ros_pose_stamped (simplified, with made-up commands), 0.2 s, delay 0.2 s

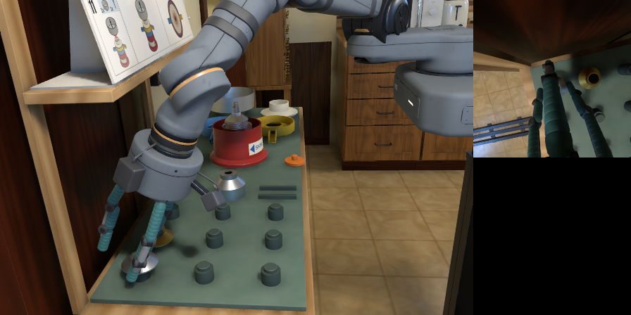R 634 393 52, 44 0 -90, 44 -87 22, 67. Camera 374 932 434, 14 -92 -38, -99 -12 -6
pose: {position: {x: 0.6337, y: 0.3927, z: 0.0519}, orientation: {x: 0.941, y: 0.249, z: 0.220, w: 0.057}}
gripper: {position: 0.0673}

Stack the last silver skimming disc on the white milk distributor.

pose: {position: {x: 0.6030, y: 0.3278, z: 0.0862}, orientation: {x: 0.941, y: 0.249, z: 0.219, w: 0.058}}
gripper: {position: 0.0556}
